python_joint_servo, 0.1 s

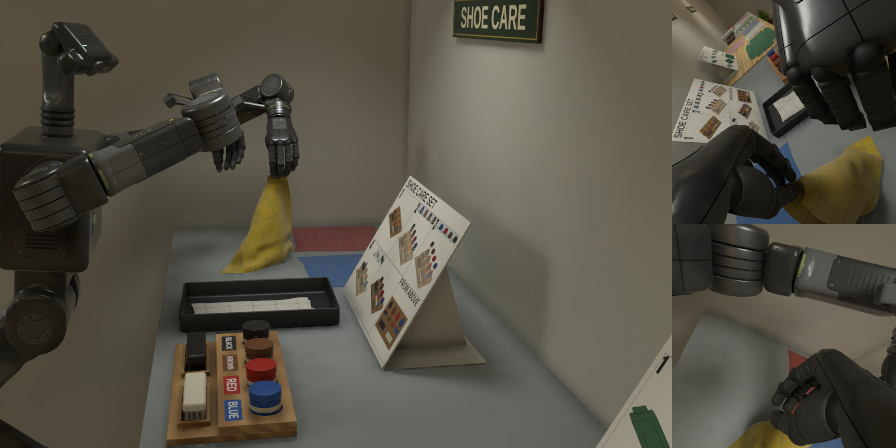R joints 117 -13 -84 79 93 -60 30, 362 280 250, 1 3 -100, 38 92 3, 3, tips 15 38 125, 21 55 125, 4 56 125, -13 56 122, -28 58 109. L joints 92 51 -59 76 117 -100 -59, 498 280 227, 0 -2 -100, 5 100 -2, 1, tips 15 -40 124, 21 -55 125, 4 -57 126, -12 -51 122, -28 -53 109. Torso joints 235. Base. Camera 282 -1645 602, 18 95 -25, 98 -19 0
right.servo_j([2.049, -0.218, -1.474, 1.373, 1.619, -1.045, 0.523])
right.gripper.move(0.003)
right.move_thumb(0.015, 0.038, 0.125)
right.move_index(0.021, 0.055, 0.125)
right.move_middle(0.004, 0.056, 0.125)
right.move_ring(-0.013, 0.056, 0.122)
right.move_little(-0.028, 0.058, 0.109)
left.servo_j([1.611, 0.893, -1.036, 1.326, 2.034, -1.742, -1.033])
left.gripper.move(0.001)
left.move_thumb(0.015, -0.040, 0.124)
left.move_index(0.021, -0.055, 0.125)
left.move_middle(0.004, -0.057, 0.126)
left.move_ring(-0.012, -0.051, 0.122)
left.move_little(-0.028, -0.053, 0.109)
torso.move(0.235)
base.move(0.000, 0.000, 0.000)

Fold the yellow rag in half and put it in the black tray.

right.servo_j([2.080, -0.223, -1.484, 1.423, 1.630, -1.021, 0.563])
right.move_thumb(0.015, 0.037, 0.124)
right.move_little(-0.027, 0.058, 0.109)
left.servo_j([1.591, 0.966, -1.023, 1.429, 2.060, -1.719, -0.979])
left.gripper.move(0.000)
left.move_thumb(0.015, -0.041, 0.124)
left.move_index(0.021, -0.054, 0.125)
left.move_middle(0.005, -0.057, 0.126)
base.move(0.013, 0.003, -0.019)
